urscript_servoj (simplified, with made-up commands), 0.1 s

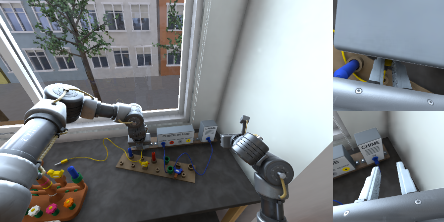R joints 30 0 -9 118 -47 -94 -135, 624 -155 220, 82 1 -57, 11 -98 15, 30. L joints 94 30 -120 93 -60 -17 -7, 602 280 53, 29 12 -95, 35 -94 -1, 14. Torso joints 706. Base. Camera 136 21 659, 80 19 -57, 24 -97 0
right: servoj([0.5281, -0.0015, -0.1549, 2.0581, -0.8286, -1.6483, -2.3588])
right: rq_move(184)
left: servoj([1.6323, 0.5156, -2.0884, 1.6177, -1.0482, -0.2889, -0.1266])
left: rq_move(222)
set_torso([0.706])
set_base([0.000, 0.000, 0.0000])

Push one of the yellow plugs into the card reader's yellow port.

left: servoj([1.6302, 0.5158, -2.0886, 1.6162, -1.0460, -0.2879, -0.1284])
left: rq_move(255)
